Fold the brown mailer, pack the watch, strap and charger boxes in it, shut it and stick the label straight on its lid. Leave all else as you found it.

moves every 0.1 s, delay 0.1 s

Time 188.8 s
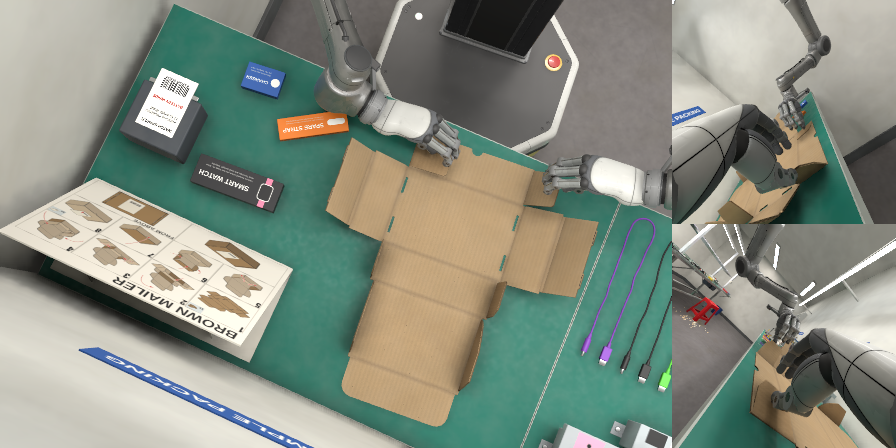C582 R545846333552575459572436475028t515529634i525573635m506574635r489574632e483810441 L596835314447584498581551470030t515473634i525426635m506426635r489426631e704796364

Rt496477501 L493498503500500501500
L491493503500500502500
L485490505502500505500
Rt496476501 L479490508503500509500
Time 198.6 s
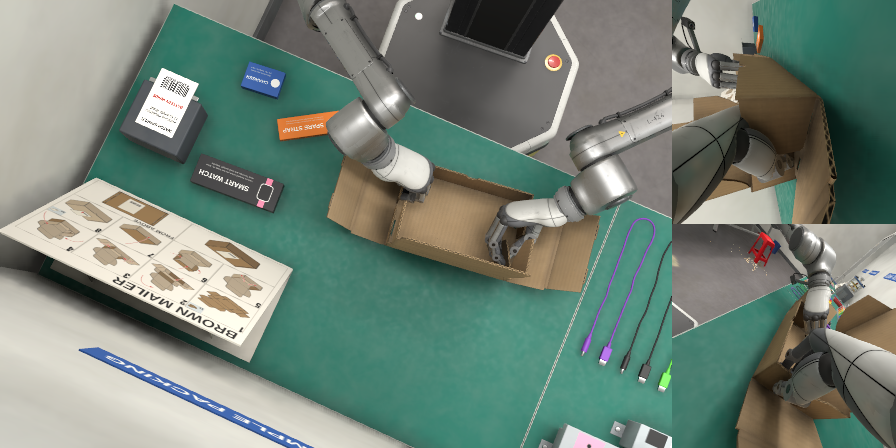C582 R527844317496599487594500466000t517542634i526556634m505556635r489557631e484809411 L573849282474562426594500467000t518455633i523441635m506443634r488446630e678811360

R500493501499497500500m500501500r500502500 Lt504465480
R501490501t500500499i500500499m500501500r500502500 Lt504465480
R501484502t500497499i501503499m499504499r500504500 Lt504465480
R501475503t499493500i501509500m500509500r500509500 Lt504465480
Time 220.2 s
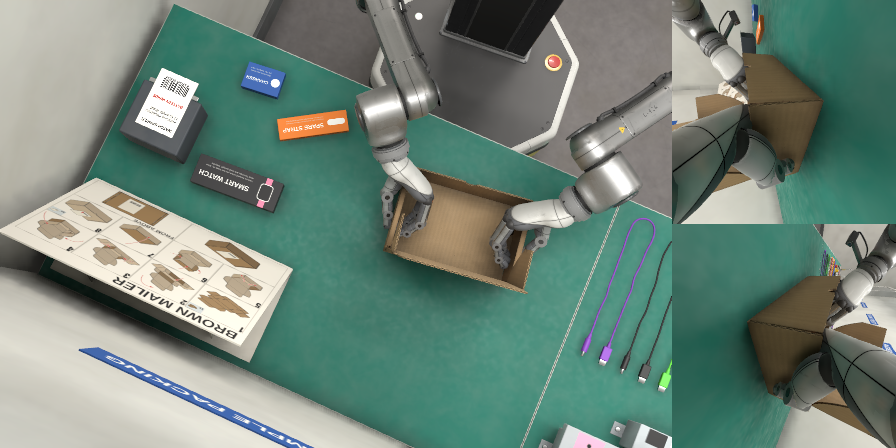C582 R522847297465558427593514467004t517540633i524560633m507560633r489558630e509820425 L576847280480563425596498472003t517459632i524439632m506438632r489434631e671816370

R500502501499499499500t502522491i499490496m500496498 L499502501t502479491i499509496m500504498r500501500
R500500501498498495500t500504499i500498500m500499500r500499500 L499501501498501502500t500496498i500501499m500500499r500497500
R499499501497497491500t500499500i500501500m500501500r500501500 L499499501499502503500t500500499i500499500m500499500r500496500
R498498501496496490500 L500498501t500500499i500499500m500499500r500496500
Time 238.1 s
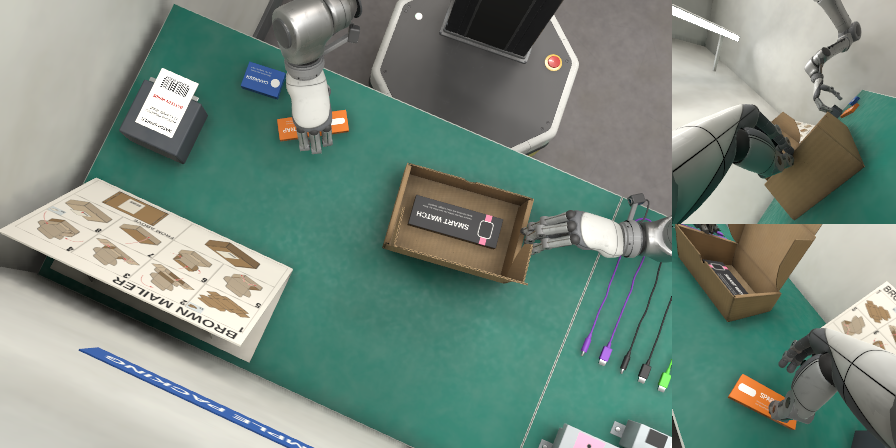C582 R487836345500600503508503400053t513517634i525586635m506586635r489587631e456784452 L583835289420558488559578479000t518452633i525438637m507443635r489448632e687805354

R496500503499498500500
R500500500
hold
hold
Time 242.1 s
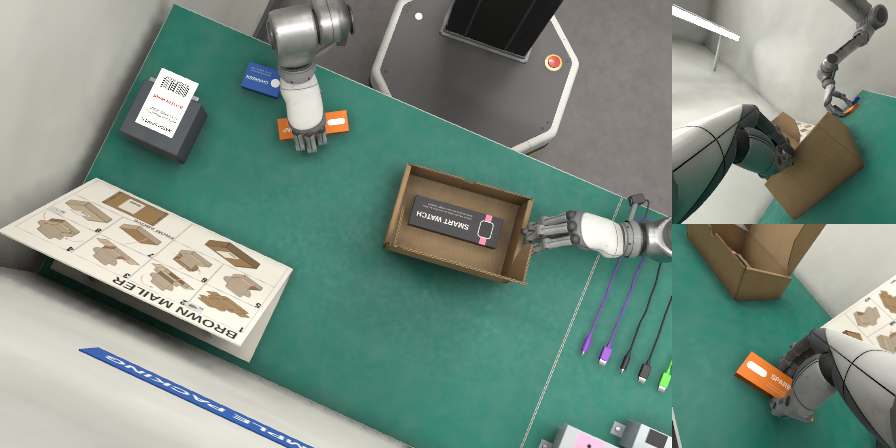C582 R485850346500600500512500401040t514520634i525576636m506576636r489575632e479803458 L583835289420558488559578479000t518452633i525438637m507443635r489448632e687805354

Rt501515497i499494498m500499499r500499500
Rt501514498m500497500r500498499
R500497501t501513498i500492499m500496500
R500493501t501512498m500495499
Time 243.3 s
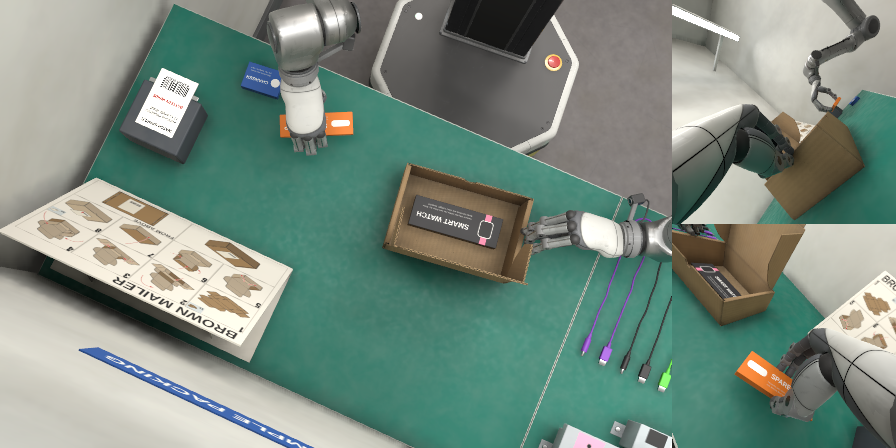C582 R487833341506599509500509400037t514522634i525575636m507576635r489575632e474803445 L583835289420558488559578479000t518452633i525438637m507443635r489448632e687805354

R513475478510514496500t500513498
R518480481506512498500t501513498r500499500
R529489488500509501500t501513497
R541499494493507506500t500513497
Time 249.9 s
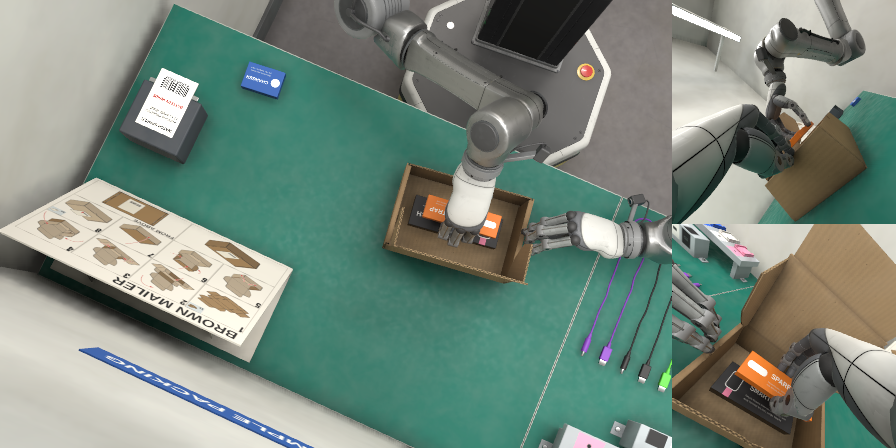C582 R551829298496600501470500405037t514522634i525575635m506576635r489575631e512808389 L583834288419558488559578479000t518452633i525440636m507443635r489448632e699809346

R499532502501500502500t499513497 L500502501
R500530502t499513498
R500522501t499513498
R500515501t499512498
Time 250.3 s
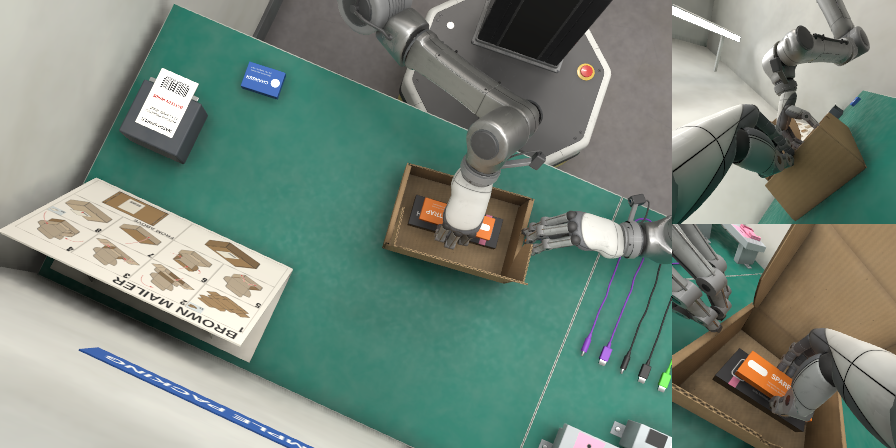C582 R551841298493600503470500405037t514522634i525575635m506576635r489575631e513810392 L583834288419558488559578479000t518452634i525440636m507443635r489448632e699809346

R500508501t499506499i500497500m500498500r500499500e498499501
Rt500500499i500501500m500501500r500501500
Rt500499500
Ri500501500
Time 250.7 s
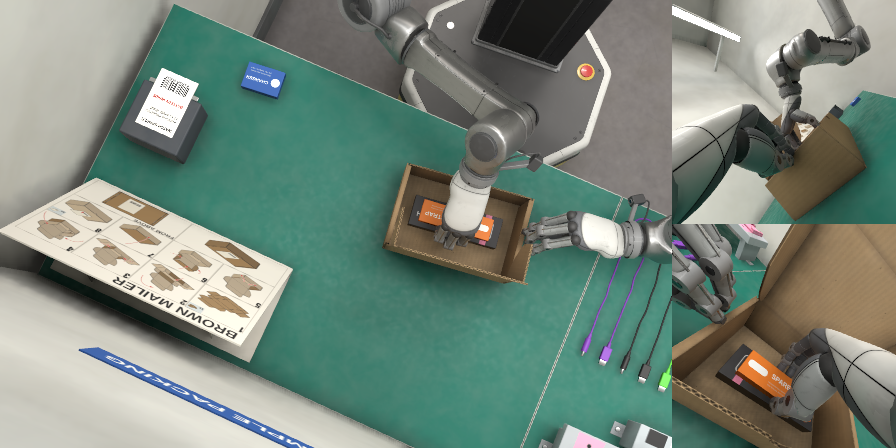C582 R551844298493600502470500405040t514521634i525577635m506577635r489575631e513810393 L583834288419558488559578479000t518452634i525440637m507443635r489448632e699809346

Rt500499500i500501500m500501500r500502500
Rt500499500i500502500m500502500r500502500
Rt499495500i500506500m500506500r500506500
Rt499496500i500506500m500506500r500507500
Rt500498500r500506500
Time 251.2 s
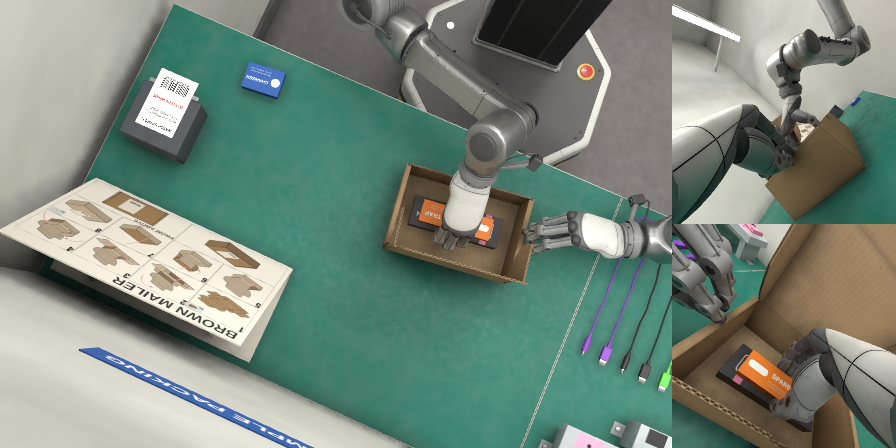C582 R551844298493600502470500405047t513518634i525581635m506581635r489580631e513810393 L583834288419558488559578479000t518452634i525440637m507443635r489448632e699809346

Rt500501500
R499495501
R499489501499500498500
R499480503499500497500
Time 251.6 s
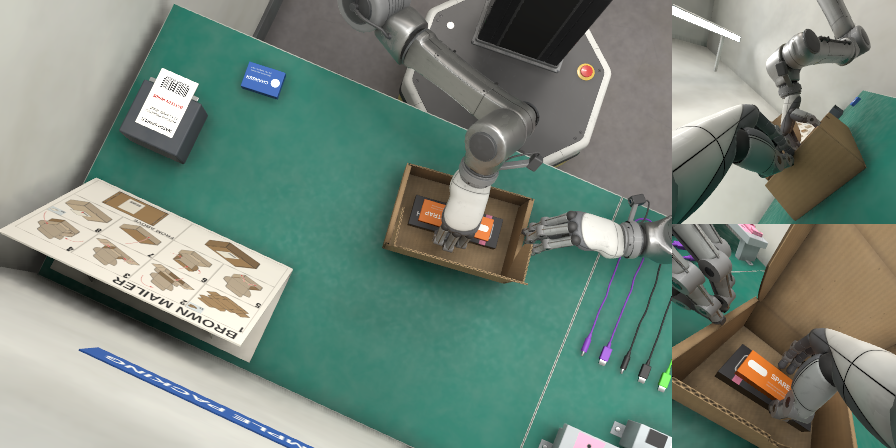C582 R551843298493600502470500405050t513517634i525584635m506584635r488584631e513810393 L583834288419558488559578479000t518452634i525440637m507443635r489448632e699809346

R498471507499500496500
R494468516499500496500
R490472529499500496500
R484478540e481499529
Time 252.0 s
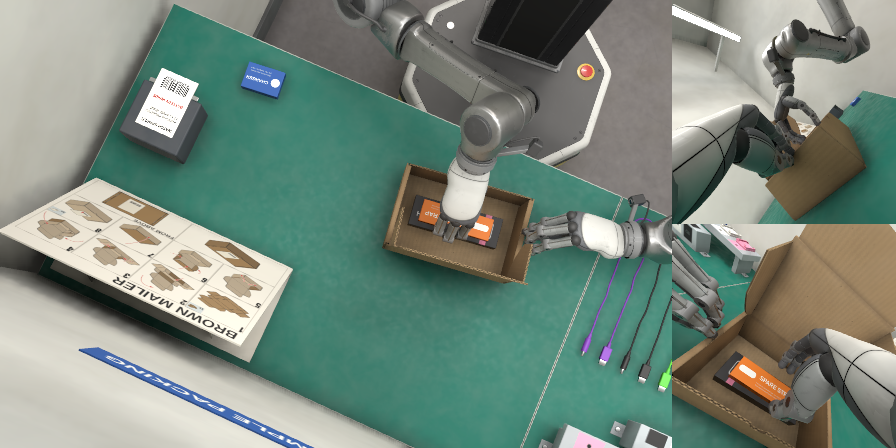C582 R549832302499600500470500405050t513518634i525584635m506584635r489584631e511809395 L583834288419558488559578479000t518452634i525440637m507443635r489448632e699809346

R480484547e478497537
R472490544e475494540
R463494536e472489541
R455497527e469484540
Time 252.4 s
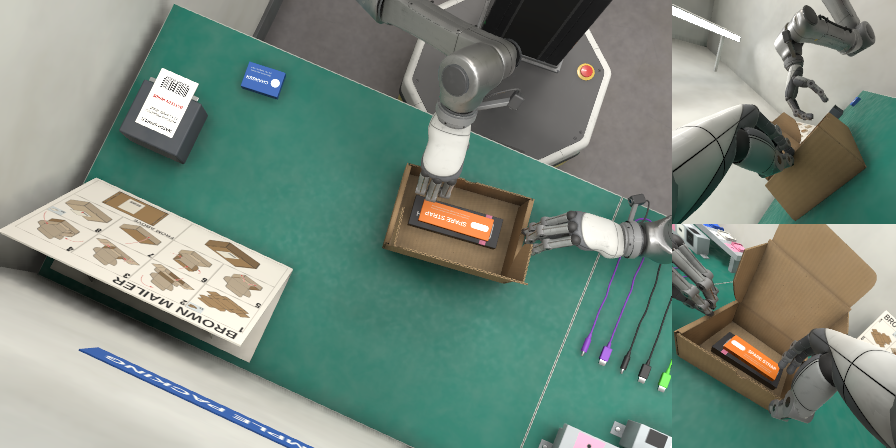C582 R540826320500600499470499405050t513518634i525584635m506584635r489584631e503808410 L583834288419558488559578479000t518452634i525440637m507443635r489448632e699809346

R450499521e468479539
R448500519502501499500t500499500i500501500m500501500r500501500e468475537
R446499518503502497500t500501500i499500500m501500500r500501500e468472534
R445499516505503494500t500497500i500503500m500503500r500503500e469469529
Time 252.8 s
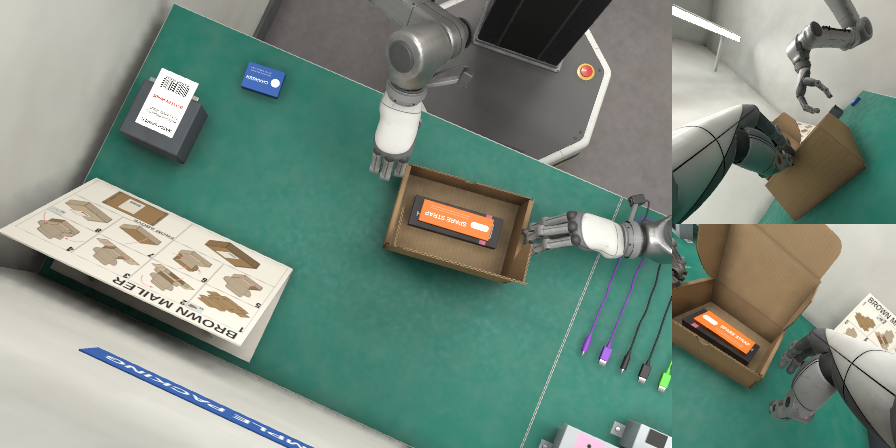C582 R520826329502600501470502405051t513517634i525584635m506584635r489585631e490800426 L583834288419558488559578479000t518452634i525440637m507443635r489448632e699809346

R444499516508504491500t500499500i500501500m501500500r501500500
R443499515510504490500t499496500i500503500m500503500r500503500
R443499515510505489500t500499500i501500500m500501500r500499500
R447499517508505491500t499497500i500503500m500504500r500504500
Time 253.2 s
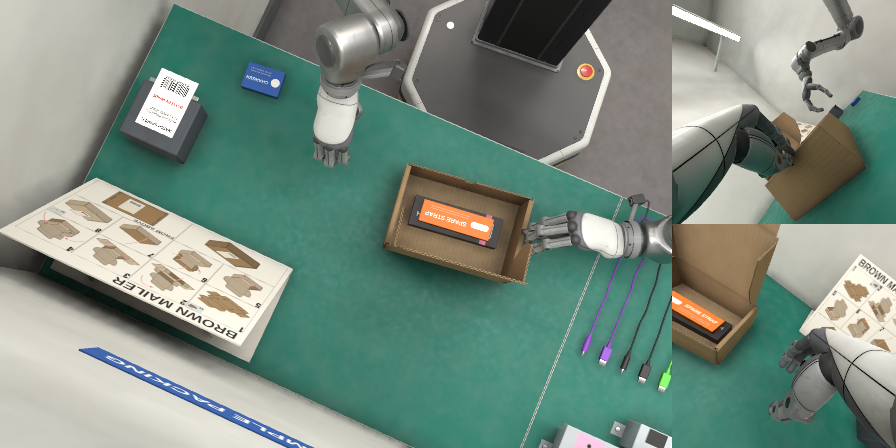C582 R498826336515598512466517407055t513515634i525586635m507586635r489587631e478787438 L583834288419558488559578479000t518452634i525440637m507443635r489448632e699809346

R453500519506504493500t499497500i500504500m500504500r500504500
R461503523502501498500
R469507527498500503500
R475510531495499507500
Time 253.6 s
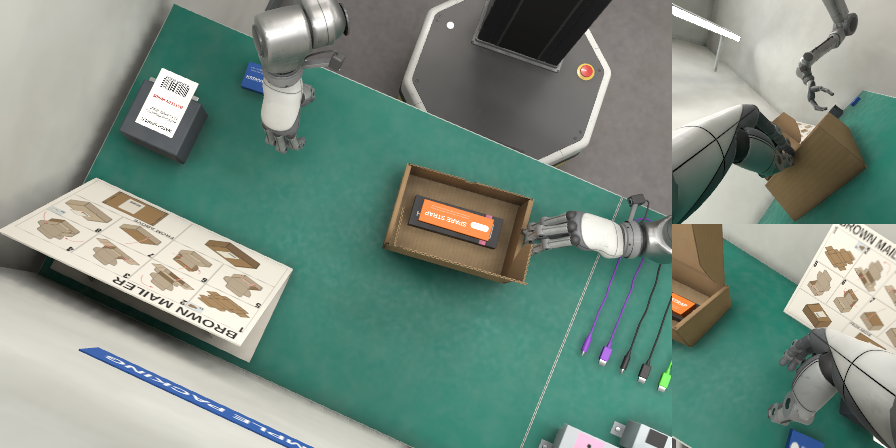C582 R479827344523596517464525410062t512512634i525590635m507590635r489591631e471775446 L583834288419558488559578479000t518452634i525440637m507443635r489448632e699809346

R477511533494498508500
R479512533493497509500
R479512532493497509500
R479512531493498509500
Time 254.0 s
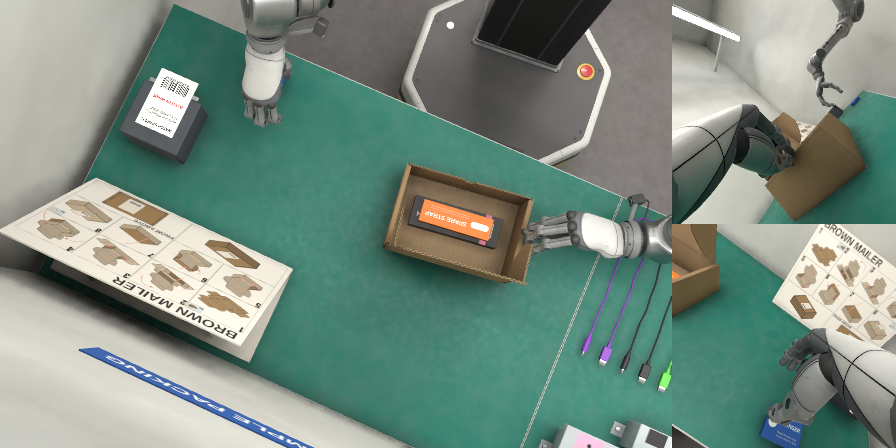C582 R469831357512599509465513407062t512512634i525590635m507590635r489591631e475770462 L583834289419558488559578479000t518452634i525440637m507443635r489448632e699809346

R480511530494498508500
R484509525495499506500
R490506517496499504500
R495503509498499503500
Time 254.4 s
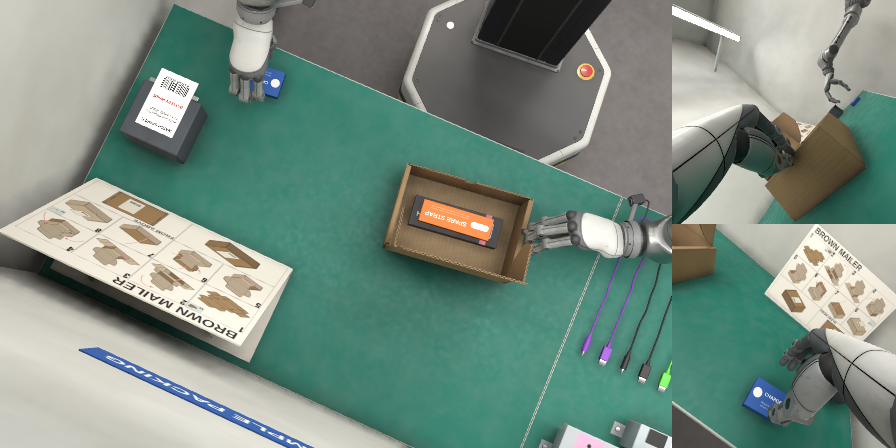C582 R461836368502600501466502406062t512512634i525590635m507590635r489591631e483768476 L583834289419558488559578479000t518452634i525440636m507443635r489448632e699809346

R498501504
hold
hold
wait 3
R503498500
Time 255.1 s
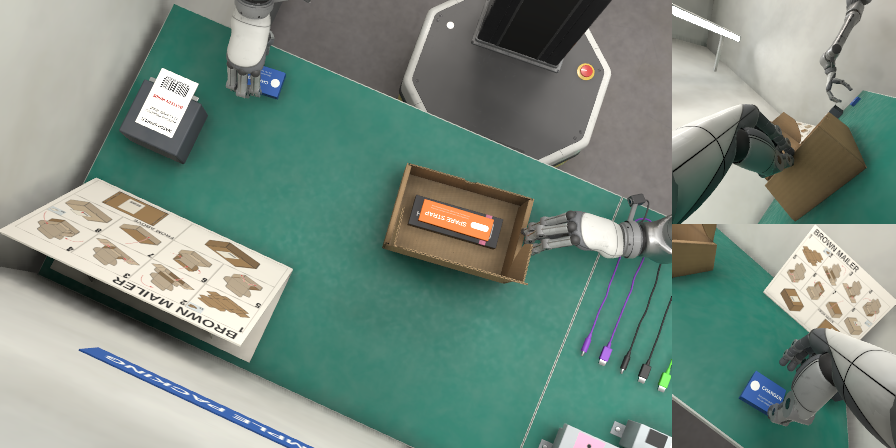C582 R460836370500600500467500406062t512512634i525590635m507590635r489591631e484768478 L583834288419558488559578479000t518452634i525440636m507443635r489448632e699809346

hold
R502499500
hold
hold
R501505500
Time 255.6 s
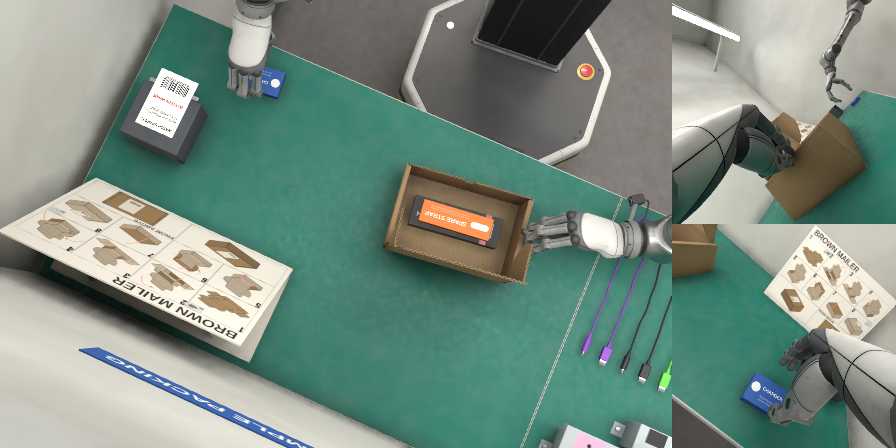C582 R461836369500600500467500406062t512512634i525590635m507590635r489591631e484768478 L583834288419558488559578479000t518452634i525440637m507443635r489448632e699809346

R501511500
R501520500
R501525501
R500524501
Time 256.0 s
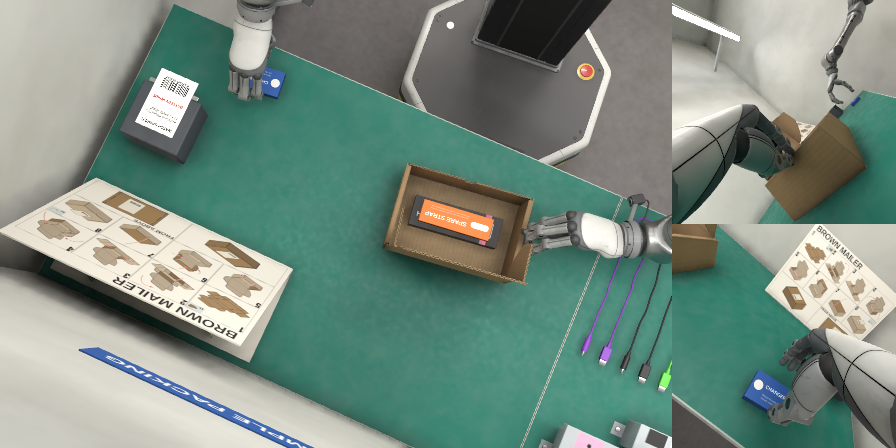C582 R461841369500600500467500406062t512512634i525590635m507590635r489591631e486771477 L583834288419558488559578479000t518452634i525440636m507443635r489448632e699809346

R501519501
R501512500
R501508500
hold
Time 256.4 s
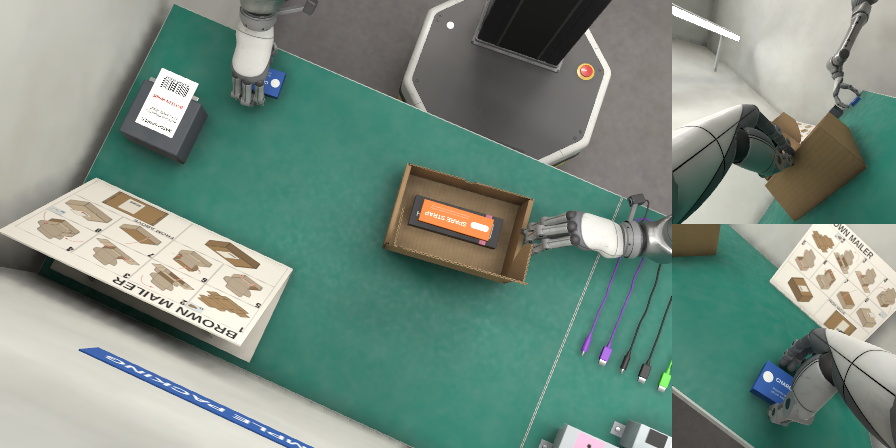C582 R461849369500600500467500406062t512512634i525590635m507590635r489591631e488776476 L583834288419558488559578479000t518452634i525440636m507443635r489448632e699809346

R501501501
hold
Rt501504500i500497500m500497500r500497500
Rt501505500i500495500m500495500r500495500
Rt501505500i500495500r500495500
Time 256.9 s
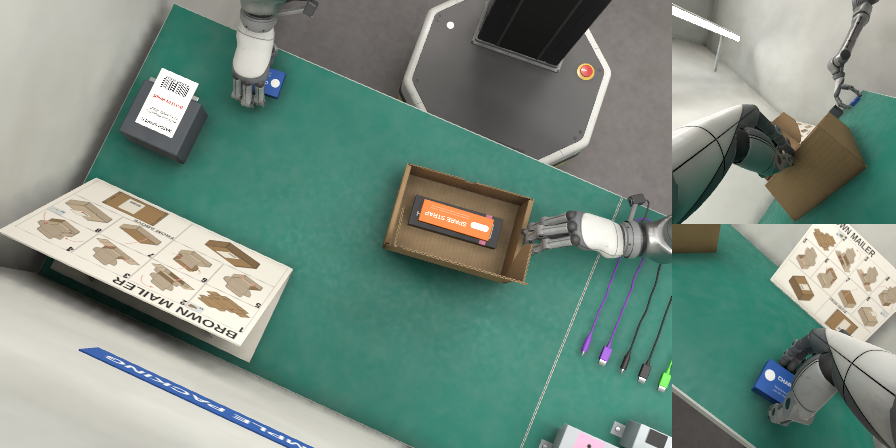C582 R461851369500600500467500406061t512512634i525590635m507590635r489590631e489777476 L583834288419558488559578479000t518452634i525440637m507443635r489448632e699809346

Rt501504500i500495500m500495500r500495500
Rt501504500i500495500m500495500r500495500
Rt501504500i500495500m500495500r500495500
Rt500500499i500499500m499500500r500495500
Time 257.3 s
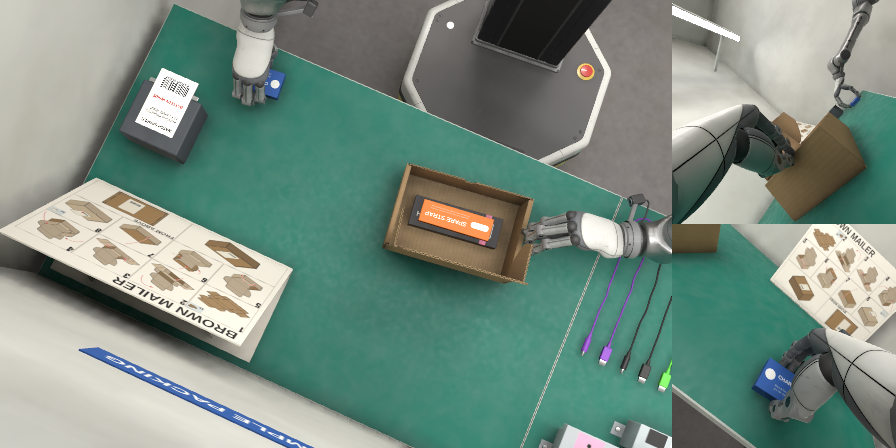C582 R461851369500600500467500406050t513517634i525584636m507584635r489584631e489777476 L583834288419558488559578479000t518452634i525440637m507443635r489448632e699809346

Rt500506499i500498499m500500499
Rt501512498i500496499m500499499r500499500
Rt501515498i499494499m500497499r500499500
R501496500t501513499
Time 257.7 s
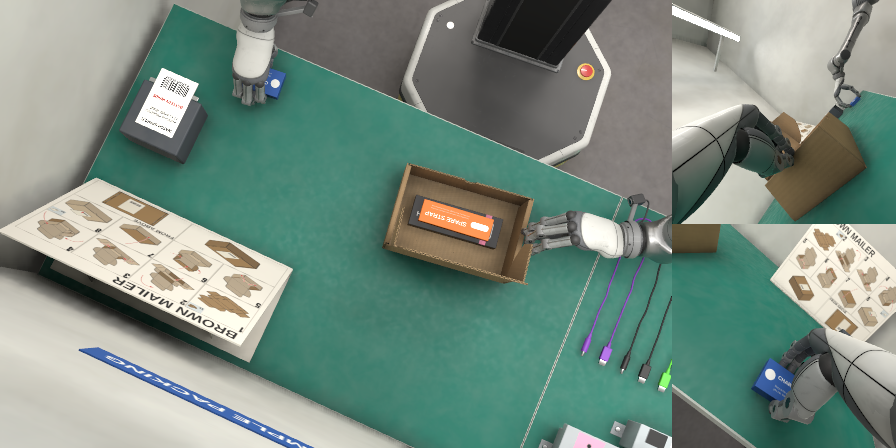C582 R461851369500600500467500406049t513518634i525582635m506583635r489581632e489777476 L583834288419558488559578479000t518452634i525440636m507443635r489448632e699809346

R501492500t501513499i499493500m500496500
R501485500t501512498i500492499r500497499
R503477499t500512498
R510474491499500501500t500512498
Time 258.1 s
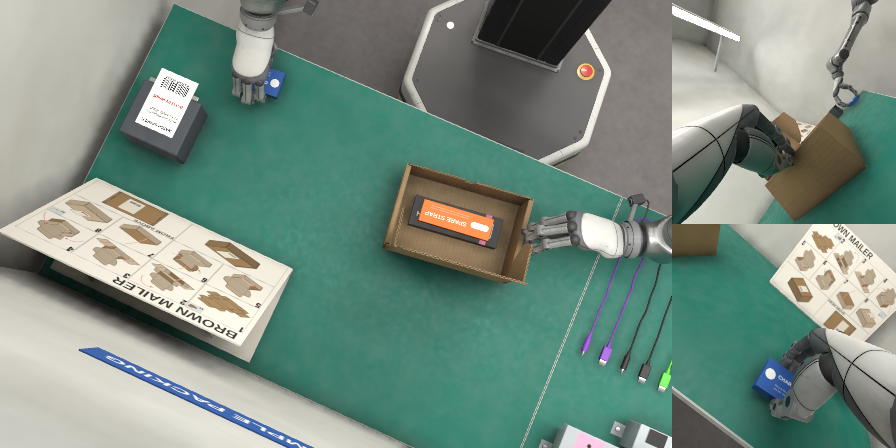C582 R461848369500600500467500406047t513519634i525582636m506582635r489582632e488776476 L583834288419558488559578479000t518452634i525440637m507443635r489448632e699809346

R521478481498500502500t501513498i499494499r500498500
R532485472497500503500t501513498
R539491466497500504500t501513498
R543493462496500505500t500513498
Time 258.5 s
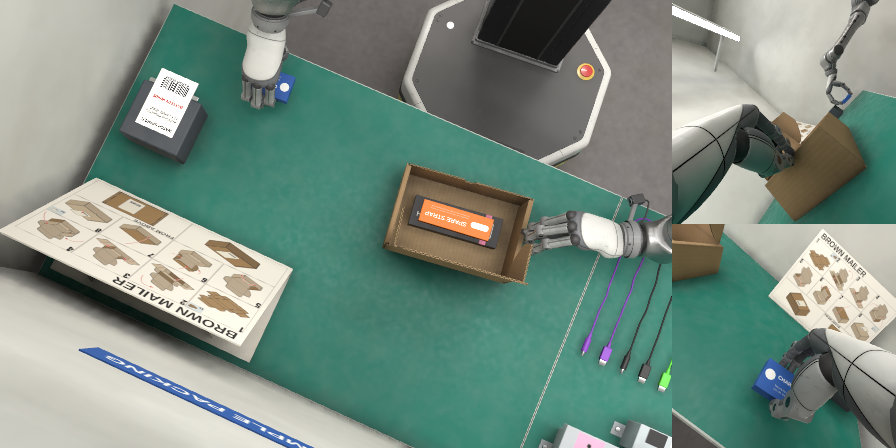C582 R468839362497600498467497406047t513519634i525582635m507582635r489582632e489779474 L583834289419558488559578479000t518452634i525440636m507443635r489448632e699809346

R544494461496500505500t500513498
R544494463497499503500t500513498
R544492466498499501500t500513498
R546487470500499499500t500513498
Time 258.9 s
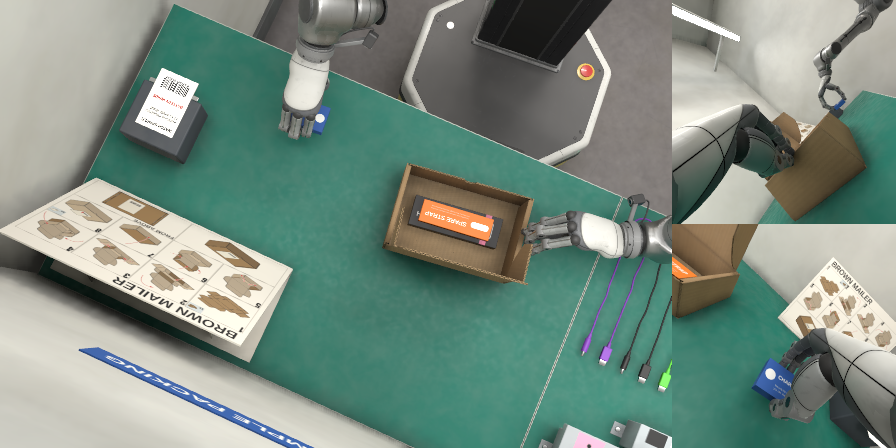C582 R485837346491599493468491406047t513519634i524582635m507582635r489582632e496795461 L583834288419558488559578479000t518452634i525440636m507443635r489448632e699809346

R549483475502499497500t500513498
R551480478504498495500t500513498
R551480479505498494500t500513498
R551483480504498495500t500513498
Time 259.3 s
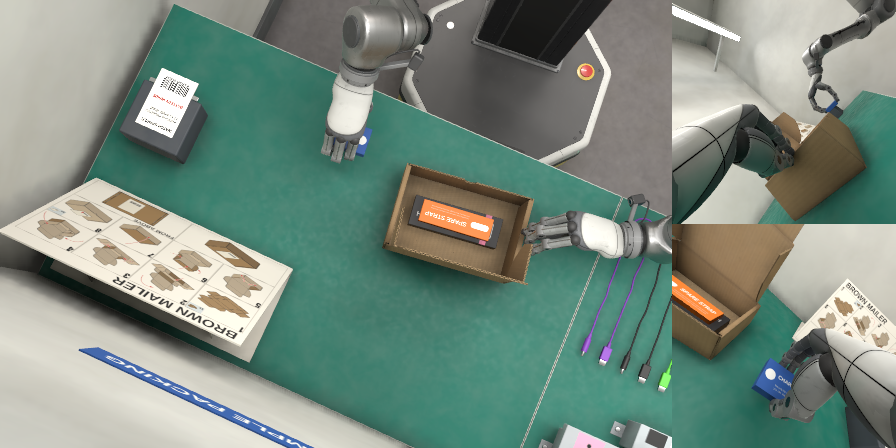C582 R504831335494600495469494405047t513519634i524582635m507582635r489582632e501805445 L583834288419558488559578479000t518452634i525440636m507443635r489448632e699809346

R552487481503499496500t500513498
R553492483t500513498
R553496483t500513498
R550499481t500513498e527512463
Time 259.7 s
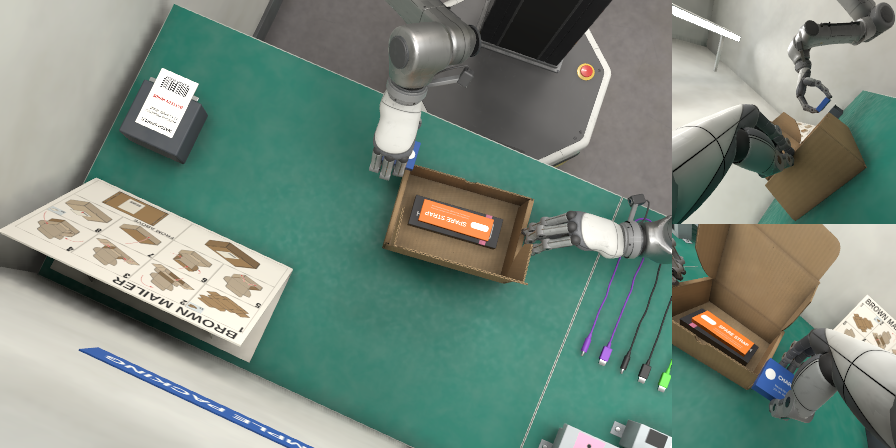C582 R525826327500600499470499405047t513519634i524582635m507582635r489582632e508812427 L583834288419558488559578479000t518452634i525440637m507443635r489448632e699809346

R545501477t500513498e525508462
R536502471t500513498
R525503465t500513498
R517503462500500499500t500513498
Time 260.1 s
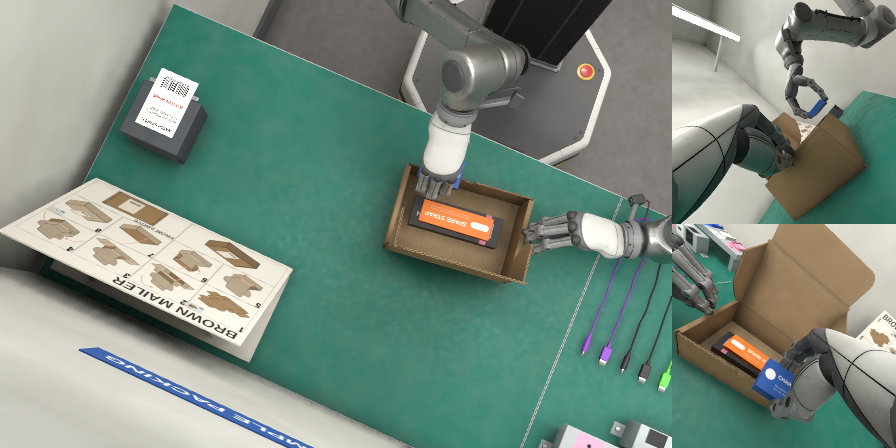C582 R544826316500600500470500405047t513519634i524582635m507582635r489582632e518816411 L583834288419558488559578479000t518452634i525440637m507443635r489448632e699809346

R514503461t500513498
R511502468t500513498m500496499
R507501477t500513498
R503500488t500513498i500494499
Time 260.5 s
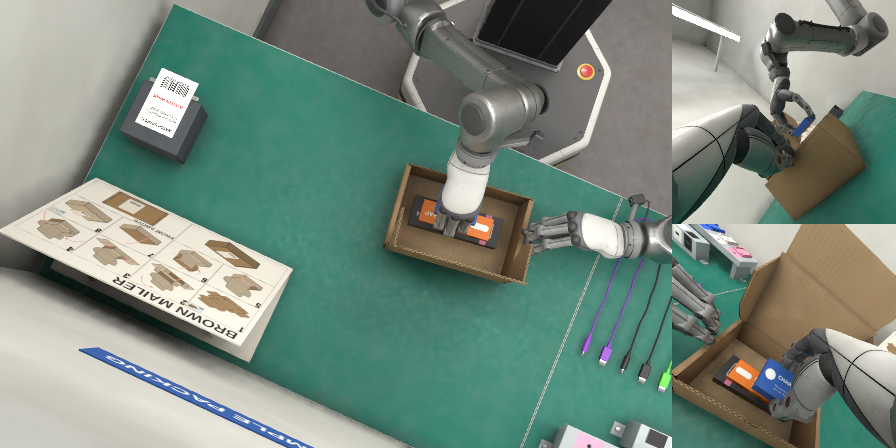C582 R550828301500600501470501405047t513519634i524582635m507582635r489582632e524815397 L583834288419558488559578479000t518452634i525440637m507443635r489448632e699809346

R501500496t499513498
Rt499513498
Rt499513498
R499499501t499513498
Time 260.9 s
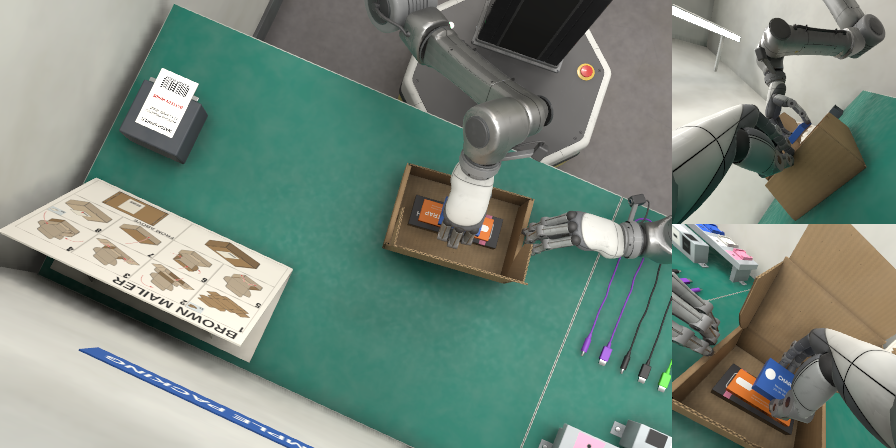C582 R551828297500600500470500405047t513519634i525582635m507582635r489582632e525815394 L583834288419558488559578479000t518452634i525440637m507443635r489448632e699809346

Rt499513498
Rt499513498
R498499502t499513498
R497500502t499513498
R498500501t499513498
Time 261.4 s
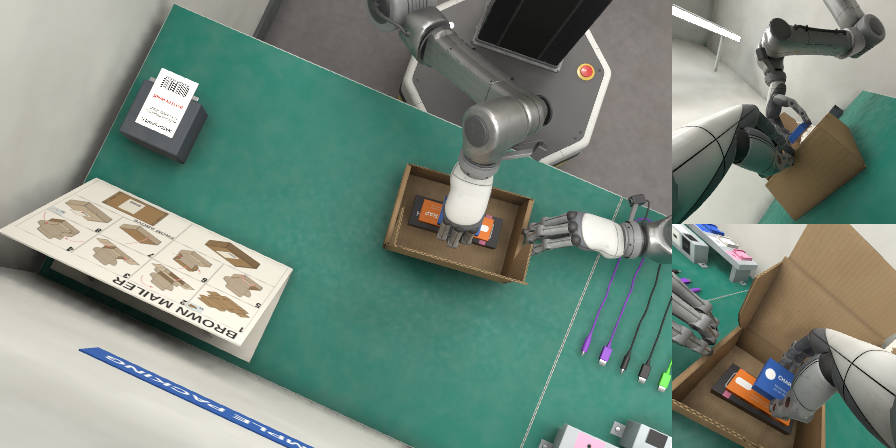C582 R551828298500600500470500405047t513519634i525582635m507582635r489582632e525815394 L583834288419558488559578479000t518452634i525440637m507443635r489448632e699809346

Rt499513498
Rt499513498
Rt499513498
R500507501t499513498
R501516502t499513498e498501506
R501524502t499513498
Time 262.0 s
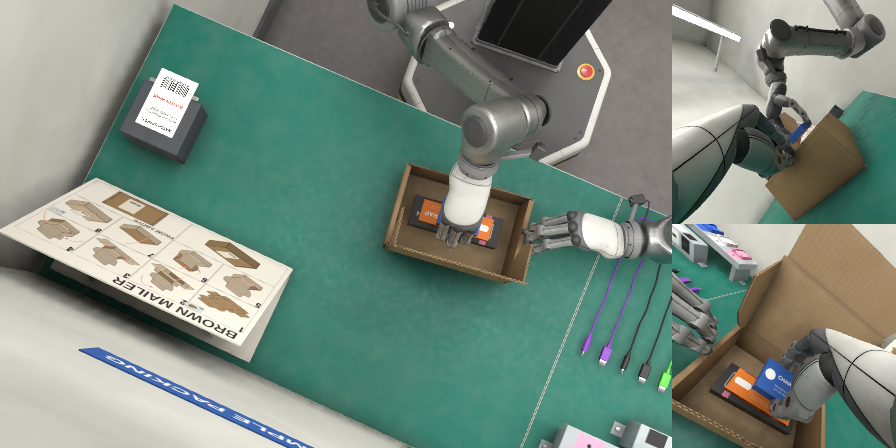C582 R550829298500600500470500405047t513519634i525582635m507582635r489582632e525815395 L583834288419558488559578479000t518452634i525440637m507443635r489448632e699809346

R500526502t499513498
R500522501500500500500t499513498
R500514501t499511499i500495500m500497499
R500507501t500505500i500498500m500499500r500499500
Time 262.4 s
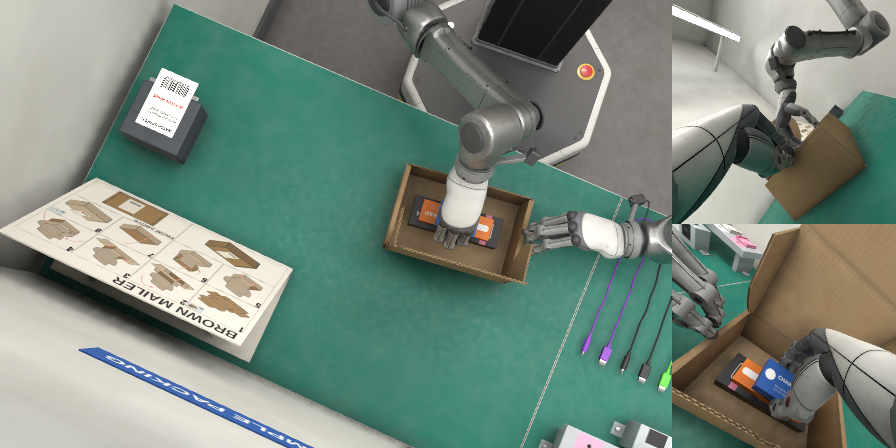C582 R551839298500600500470500405047t513519634i525582635m507582635r489582632e525816399 L583834288419558488559578479000t518452634i525440637m507443635r489448632e699809346

Rt500499500i500501500m500501500r500501500
hold
Ri500501500m500501500r500501500
Rt500500499i500501500m500501500r500501500
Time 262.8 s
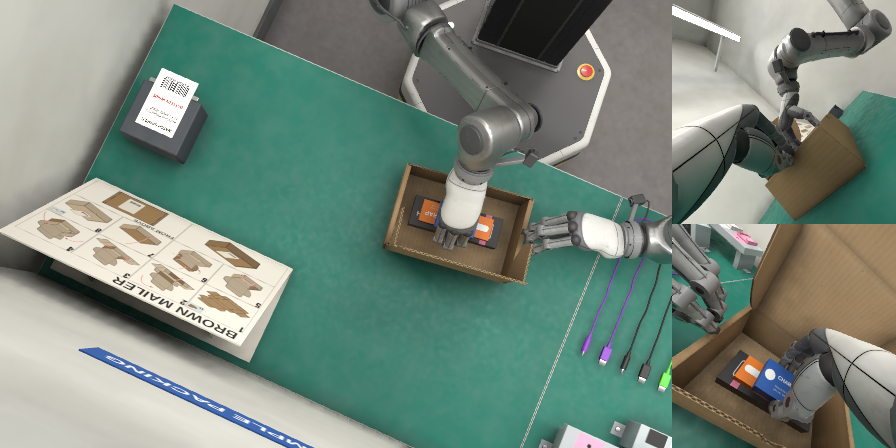C582 R551841298500600500470500405050t513517634i525583635m507583635r489583632e525816400 L583834288419558488559578479000t518452634i525440637m507443635r489448632e699809346

Rt500498500i500502500m500502500r500503500
Rt499495500i500504500m500505500r500506500
Rt499496500i500504500
Rt500498500
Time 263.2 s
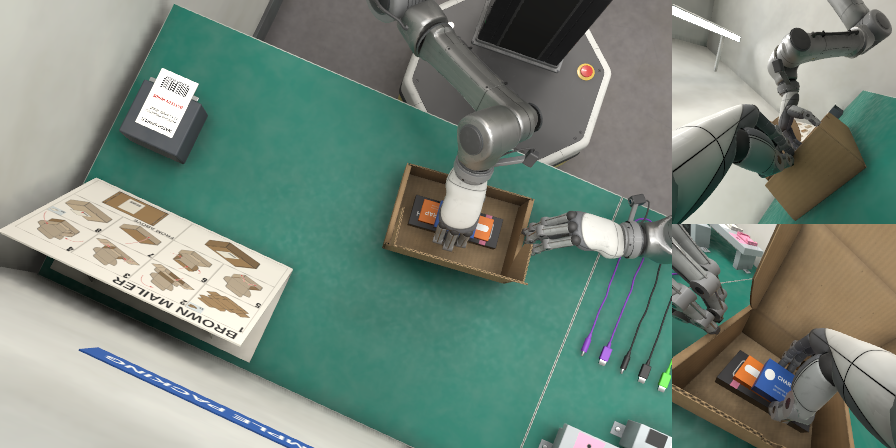C582 R551841298500600500470500405055t513515634i525585635m507586635r489586632e525816400 L583834288419558488559578479000t518452634i525440637m507443635r489448632e699809346

hold
R500494501
R500487501t500502500i500499500m500499500r500499500
R500475503499499500500t500504500i500498500
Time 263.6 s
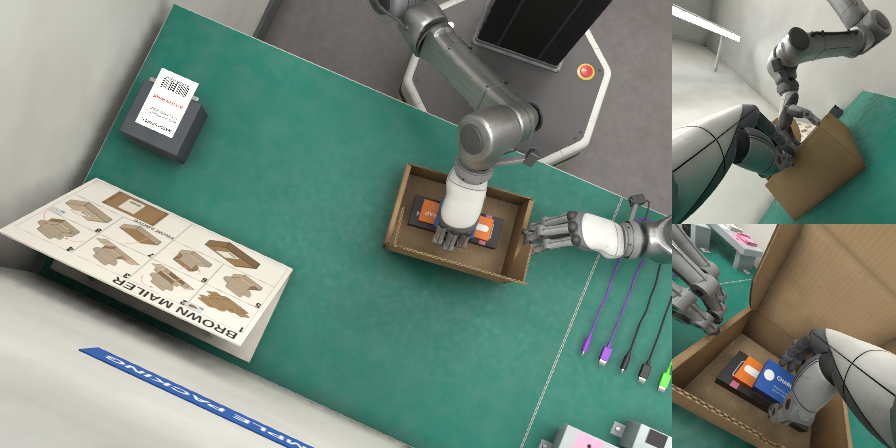C582 R551839298500600500470500405060t512513634i525588635m507588635r489589632e525816399 L583834288419558488559578479000t518452634i525440637m507443635r489448632e699809346

R501463505498499501500t500502500i500499500
R502451508496498502500t501504500i500496500m500496500r500496500e494495489
R503446510493496502500t501505500i500494500m500494500r500494500e492494489
R502445506492495502500t501509500m500491500r500491500e491493485
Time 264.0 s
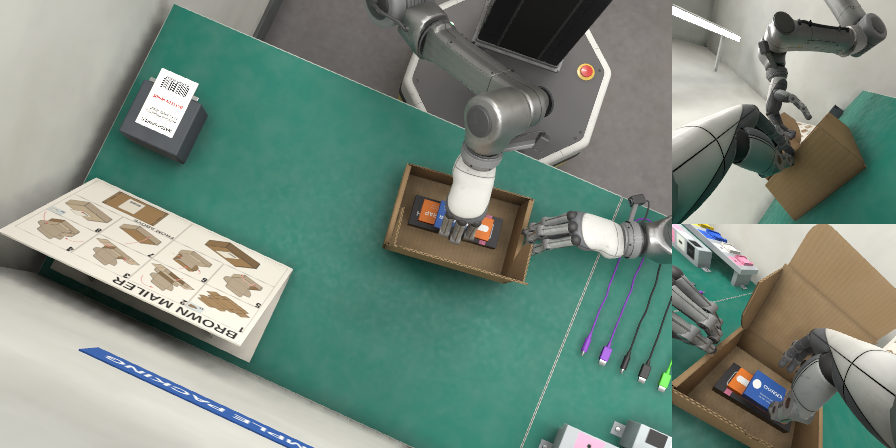C582 R551823300499600495472495404053t513516634i525585635m507586635r489586632e524815396 L583834288419558488559578479000t518452634i525440637m507443635r489448632e699809346

R502445498491495502500t501504500i500495500m500495500r500494500e493491477
R501445489492495502500t500503500i500495500m500495500r500494500
R500446484492495502500t501503500i500495500m500495500r500494500
R499446482492495501500t501507500i500495500m500495500r500494500
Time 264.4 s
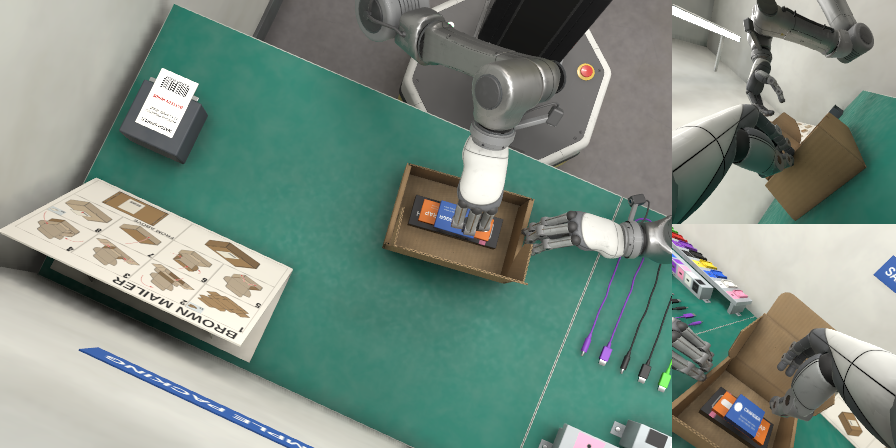C582 R552801297496599483479483404040t514522634i525578635m507578635r489578632e521811388 L583834288419558488559578479000t518452634i525440637m507443635r489448632e699809346

R499447482492495501500t501504500i500495500m500495500r500494500
R499452480493496501500t501503500i500495500m500495500r500495500
R498460478493497501500t500503500i500495500m500495500e494479470
R497473473495498501500
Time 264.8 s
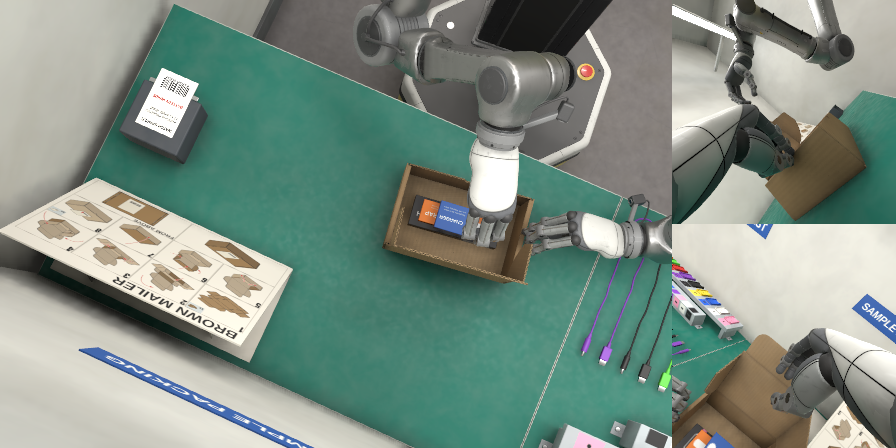C582 R552781289496596473486473405028t515527634i525572636m507571635r489570632e519804374 L583834288419558488559578479000t518452634i525440637m507443635r489448632e699809346

R496485468496499501500t501504500
R496495466497499500500t500501500i500499500
R496498467t500505499i499496499m500498499
R496499475498500500500t500501500i500499500m499500500
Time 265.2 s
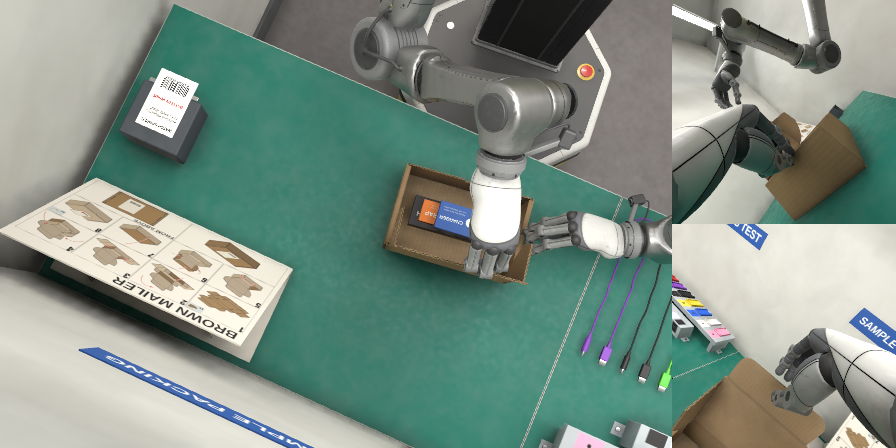C582 R550775275496595469488468406022t515531634i525569635m507569635r489569632e518797365 L583834288419558488559578479000t518452634i525440637m507443635r489448632e699809346

R497500483t500502500i500499500m500499500
R498500492t500499501i500502501m500501501
Ri500501500
Rm500501500
